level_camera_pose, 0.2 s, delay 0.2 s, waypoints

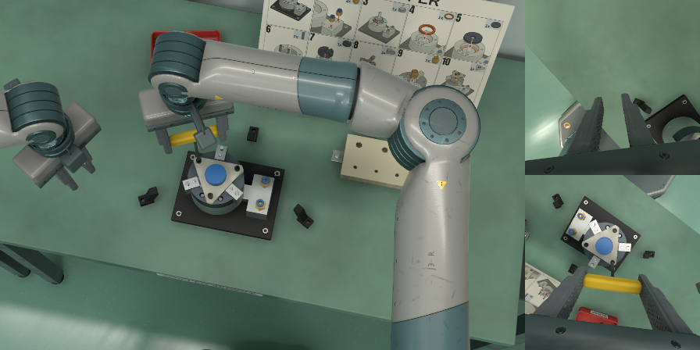R -101 1111 437, 0 100 0, -97 0 -24, 79. L -299 1169 395, 0 100 0, 66 0 75, 29. Base. Camera 1328, 1 95 32, 100 -1 0
R475778359500600500403500476079 L425792349500600500566500575029 B500500500

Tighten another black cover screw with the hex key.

R475779360500600500442500418069
